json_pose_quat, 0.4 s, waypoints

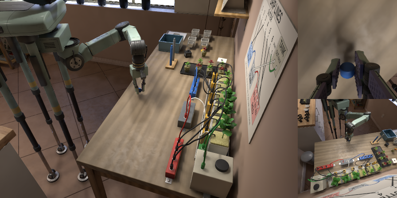R 611 -180 50, 0 0 -100, -96 -27 0, 23. Base. Camera 610 -1104 724, 4 78 -63, 100 -6 -1
{"arm": {"position": [0.611, -0.180, 0.050], "rotation": [0.002, -0.797, 0.605, 0.001], "gripper": 0.023}, "base": [0.000, 0.000, 0.000]}

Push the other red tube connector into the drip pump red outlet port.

{"arm": {"position": [0.606, -0.165, 0.057], "rotation": [-0.134, -0.777, 0.589, -0.178], "gripper": 0.017}}
